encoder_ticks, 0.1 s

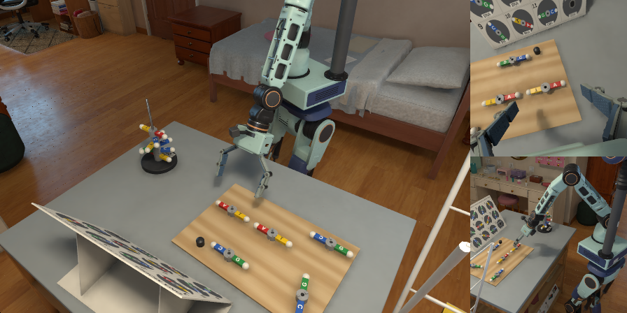R joints -56 39 -19 117 58 -1 147, 492 316 931, 47 14 -87, 31 -95 1, 138. Torso joints 433. Base. Camera 892 942 1641, -42 -66 -63, -84 55 -2
1409,2491,1828,3374,2712,2037,3718,138,433,0,0,2048

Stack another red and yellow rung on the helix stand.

1437,2523,1862,3342,2712,2019,3716,138,433,0,0,2048
